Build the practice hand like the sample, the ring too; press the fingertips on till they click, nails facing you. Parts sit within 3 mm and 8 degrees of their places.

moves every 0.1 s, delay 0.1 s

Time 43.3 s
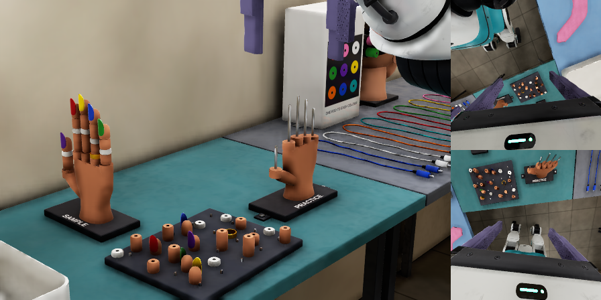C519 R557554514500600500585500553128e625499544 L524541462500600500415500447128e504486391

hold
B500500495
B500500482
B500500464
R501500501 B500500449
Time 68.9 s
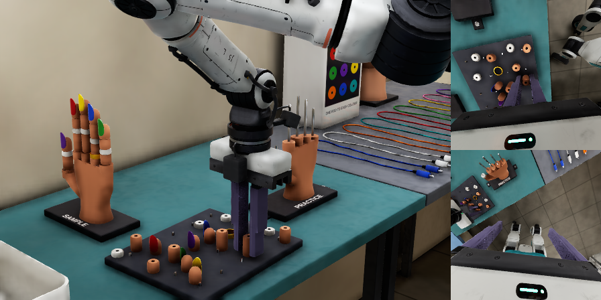C519 R588554531500600500598500517128e662499533 L512633508500600500573500432018e479519458

hold
hold
L500492500
L500483501
L502470505
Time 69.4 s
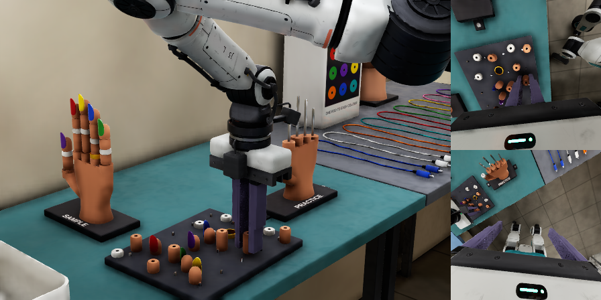C519 R588554531500600500598500517128e662499534 L512630508500600500573500432017e479519457

L504460512
L508458524
L511460534
L514464540e515476534
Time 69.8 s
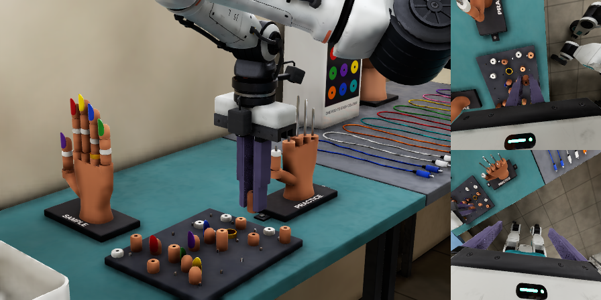C519 R588554531500600500598500517128e662499534 L514614515500600500573500432017e480513456

L515467543
L515468543
L515467543
L515467544
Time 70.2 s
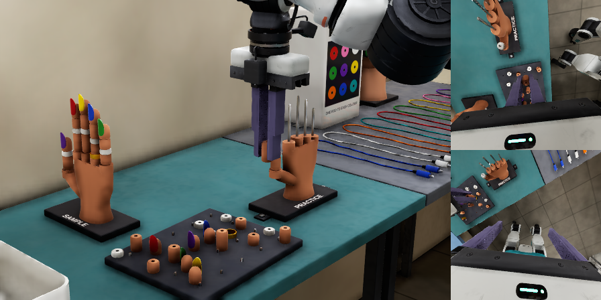C519 R588554531500600500598500517128e662499534 L522597536500600500573500432017e490501474

L515468544
L515469544
L515471543
L513480540e521505529
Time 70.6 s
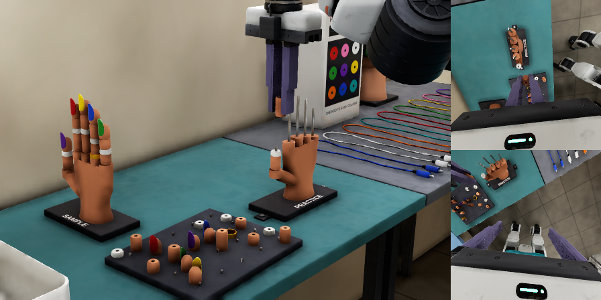C519 R588554531500600500598500517128e662499534 L528585553500600500573500432017e499497485

L511491535e511521527
L506505522e502524518
L502514509e498517509
L500513502e497509503
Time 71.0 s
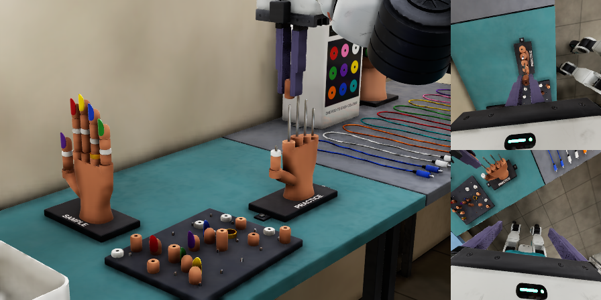C519 R588554531500600500598500517128e662499533 L532583565500600499573500432017e505503496

L500509500
L500505500
hold
hold
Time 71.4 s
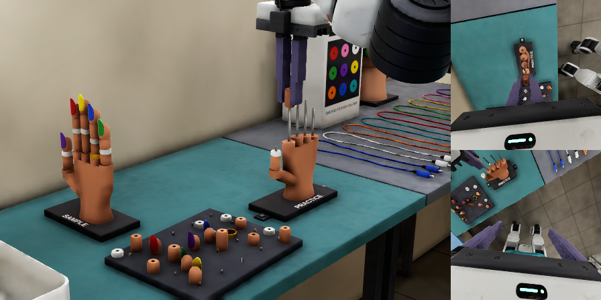C519 R588554531500600500598500517128e662499534 L532586565500600500573500432017e504506496

hold
L498500499500499500500 B500500498
R501500500 L496500498 B500500494
R504500501500501500500 L496500497500499500500 B500500490
R505500502500502500500 L496500497500499500500 B500500487
R505500502 L498500499 B500500487
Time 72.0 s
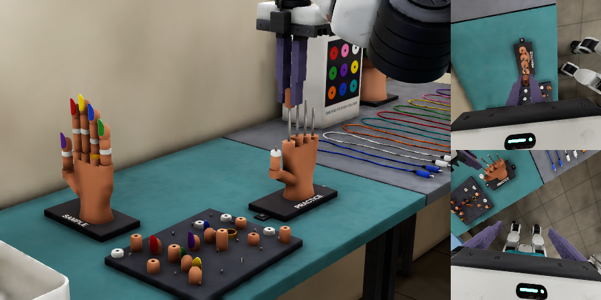C519 R590554531500600500599500515128e664499533 L532587565500600499573500431017e504506497

L500500500501499499500 B500500490
R500500501 L502499502502499498500
R497500500500499500500 L502499502
R496500499500498500500 L500499501502499498500
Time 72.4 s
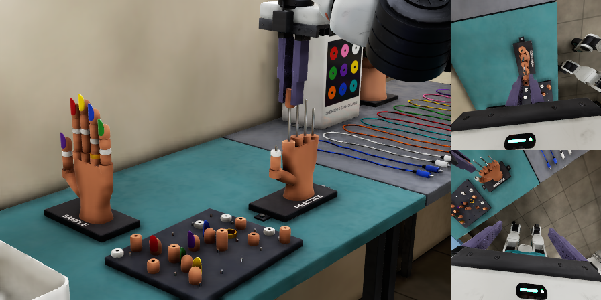C519 R593554532500600500599500511128e668499532 L533587565498600498572500431017e505505499

R497500499 L499499500
R498500500 L498500499501499499500
hold
R499501500
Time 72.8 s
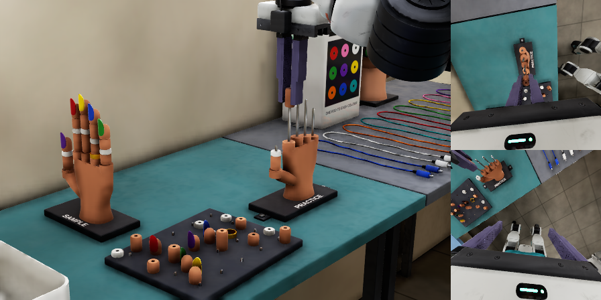C519 R592554532500600500599500513128e666499531 L532586565500600500573500432017e503505497

hold
L499500500
hold
L500501500500500500500
L500506499
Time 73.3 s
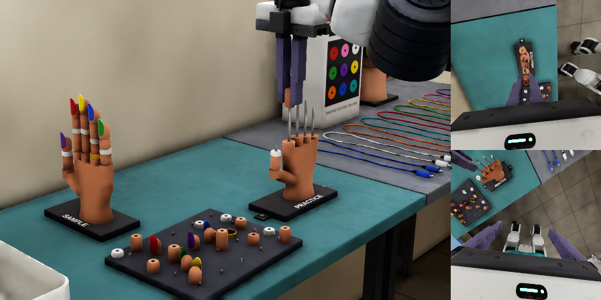C519 R592554532500600500599500513128e666499531 L532586565501600500573499432017e503505497

L500512499500500501500
L500519500
L499524500
L499526500
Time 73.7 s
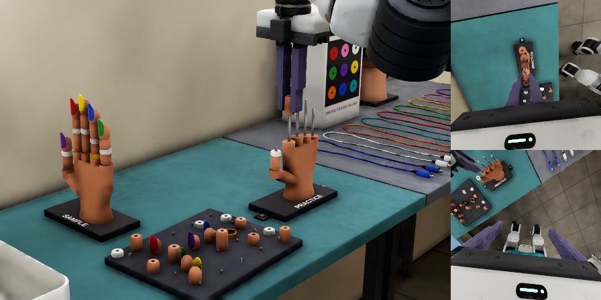C519 R592554532500600500599500513128e666499532 L532591565500600500573500432017e503507498

L500525499
L500520500
L499513500500500500513
L499507500
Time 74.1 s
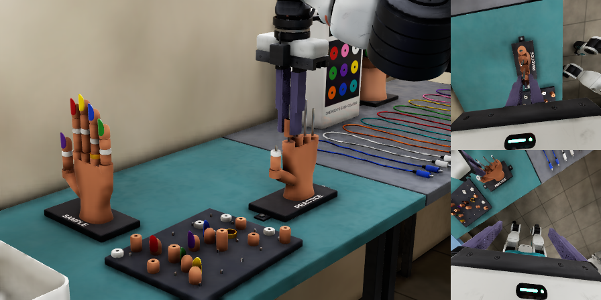C519 R592554532500600500599500513128e666499531 L532601565500600500573500432017e503510500

hold
L500500500
hold
L501499500
hold
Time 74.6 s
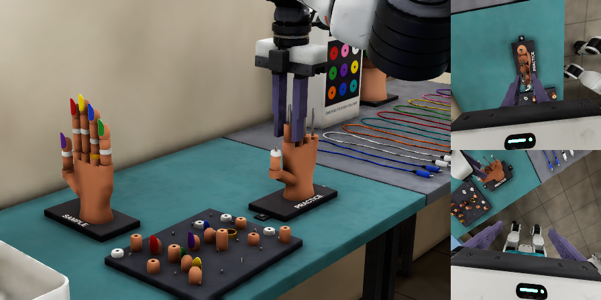C519 R592554532500600500599500513128e666499532 L532603565500600500573500432030e503511500

hold
L500492500
L500483500
L500471500
L498464498
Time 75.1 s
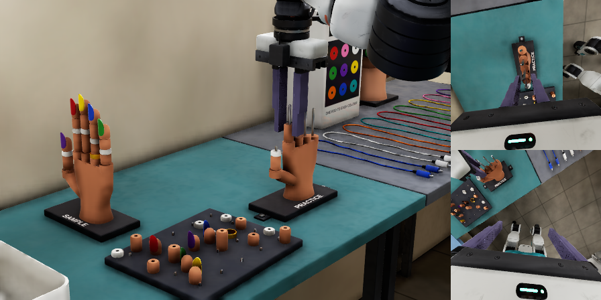C519 R592554532500600500599500513128e666499531 L532600565500600500573500432030e503509499

L493470494
L486484488499501500500
L476499481499502500500
L468508475500503500500
